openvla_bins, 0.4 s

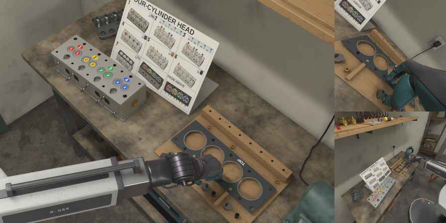R 122 210 1332, 8 63 77, 73 -57 39, 33, tips 15 23 122, 24 71 123, 7 71 123, -9 31 78, -19 32 70. Base. Camera 1274, 0 -58 -81

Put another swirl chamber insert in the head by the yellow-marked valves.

132 144 131 127 126 125 91 128 128 128 128 128 128 128 128 128 128 128 128 128 128 128 128 128 128
